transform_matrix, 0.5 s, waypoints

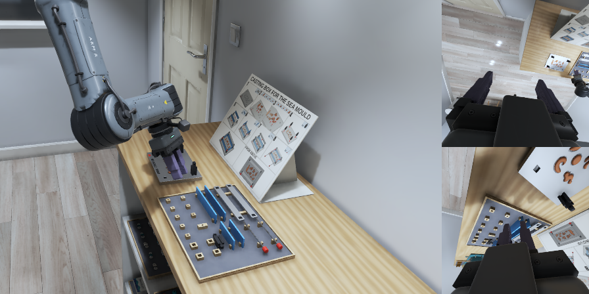R 332 -203 81, 31 -33 -89, 72 69 -1, 22. L 440 374 555, 0 0 -100, 0 -100 0, 94. Base. Camera -6 -1152 665, 39 81 -44, 91 -40 8
right matrix: -0.616 0.725 0.309 0.332 0.643 0.689 -0.334 -0.203 -0.455 -0.007 -0.891 0.081; gripper: 0.022
left matrix: 1.000 0.000 0.001 0.440 0.000 -1.000 -0.003 0.374 0.001 0.003 -1.000 0.555; gripper: 0.094
base: 0.000 0.000 0.000

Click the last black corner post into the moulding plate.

right matrix: -0.260 0.964 0.047 0.346 0.949 0.264 -0.169 -0.362 -0.176 0.001 -0.984 0.081
left matrix: 1.000 0.000 0.000 0.440 0.000 -1.000 0.000 0.374 0.000 0.000 -1.000 0.554
